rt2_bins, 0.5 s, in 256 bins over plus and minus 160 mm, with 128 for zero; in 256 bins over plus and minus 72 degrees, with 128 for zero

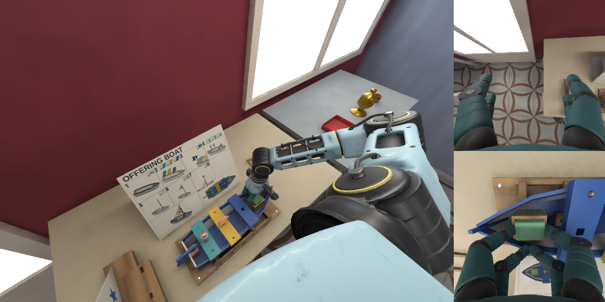R 316 -327 96, 0 1 -100, -3 100 1, 37, tips 19 -26 130, 19 28 131, -19 5 130, -19 -4 130. L 401 449 496, 44 13 -89, 3 -99 -13, 112, tips 19 66 131, 19 -66 131, -19 -66 131, -19 66 131. Base. Camera 115 -45 756, 52 -38 -76, -59 -81 0

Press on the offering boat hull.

0 128 128 129 128 128 128 203 128 128 128 128 128 128 128 128 128 128 128 128 128 129 128 128 128 128 0 128 128 128 128 128 128 128 128 128 128 128 128 128 128 128
